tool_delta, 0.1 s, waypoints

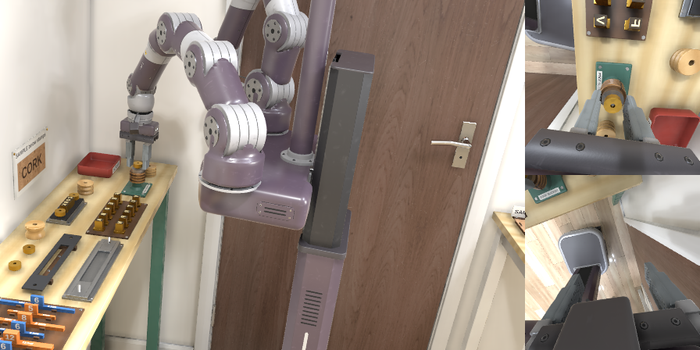R -72 521 1609, -1 100 1, 19 0 98, 94. L -276 625 1514, -1 100 0, -99 -1 17, 35. Base. Camera 1529, 5 38 92, 99 -12 0

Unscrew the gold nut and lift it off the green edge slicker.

R500500500500498500500 L501499500500500579500 B500500500
